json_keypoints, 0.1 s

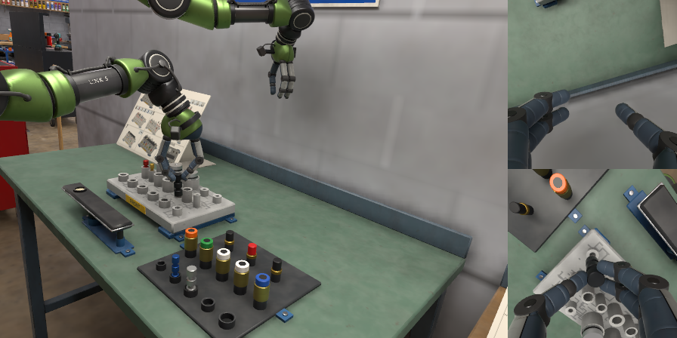R 439 26 141, -3 -1 -100, -99 13 3, 10, tips 0 -13 145, 12 14 147, -12 14 146. L 744 302 312, 0 0 -100, -17 99 0, 53, tips 0 36 146, 12 -34 147, -12 -34 147. Base. Camera 400 -798 440, 24 92 -32, 97 -22 9
{"right": {"points": [442.0, 26.7, 260.7, 453.4, 23.7, 140.4, 423.9, 27.7, 141.1], "thumb": [0.0, -12.7, 145.0], "index": [11.5, 13.9, 146.6], "middle": [-11.5, 14.4, 146.1]}, "left": {"points": [744.0, 302.0, 432.1, 737.8, 337.4, 311.9, 750.2, 265.6, 312.2], "thumb": [0.0, 35.7, 145.5], "index": [11.5, -34.0, 146.6], "middle": [-11.5, -34.5, 146.6]}, "base": [0.0, 0.0, 0.000]}

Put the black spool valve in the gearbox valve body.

{"right": {"points": [429.4, 90.6, 262.0, 435.1, 89.2, 141.7, 415.1, 90.5, 142.4], "thumb": [0.0, -2.8, 140.9], "index": [11.5, 5.3, 143.4], "middle": [-11.5, 6.8, 143.4]}, "left": {"points": [743.9, 302.1, 432.0, 737.7, 337.9, 311.9, 750.1, 265.3, 312.2], "thumb": [0.0, 36.6, 145.5], "middle": [-11.5, -35.4, 146.7]}}
